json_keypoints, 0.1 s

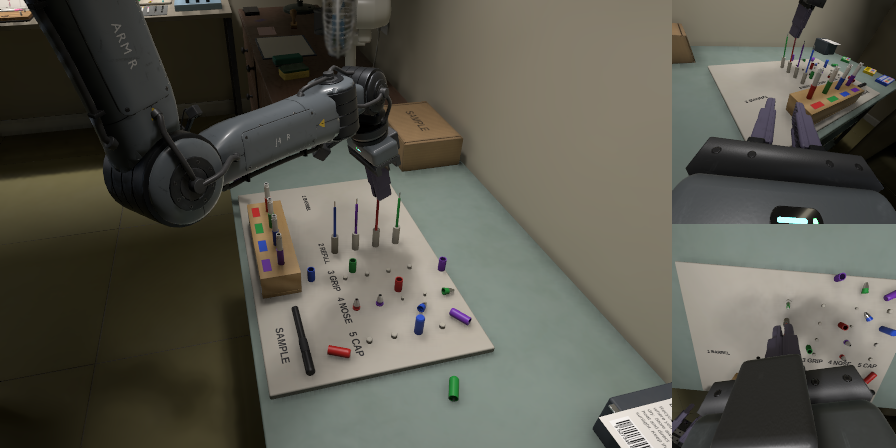R 413 -1 922, 24 8 -97, 30 -96 0, 4. L 161 197 876, 80 -57 -20, -58 -82 0, 26. Base. Camera 176 -724 1409, 17 78 -60, 98 -20 0
{"right": {"points": [383.7, -10.3, 1037.9, 409.6, 10.4, 921.9, 416.7, -12.4, 921.9]}, "left": {"points": [65.2, 265.0, 900.7, 147.7, 178.3, 876.2, 174.2, 215.7, 876.0]}, "base": [0.0, 0.0, 0.000]}

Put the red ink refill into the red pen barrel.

{"right": {"points": [383.4, -10.2, 1075.1, 409.8, 9.0, 959.1, 415.9, -10.5, 959.1]}, "left": {"points": [65.4, 264.7, 900.4, 147.9, 178.1, 876.0, 174.4, 215.4, 875.8]}, "base": [0.1, -0.1, 0.001]}
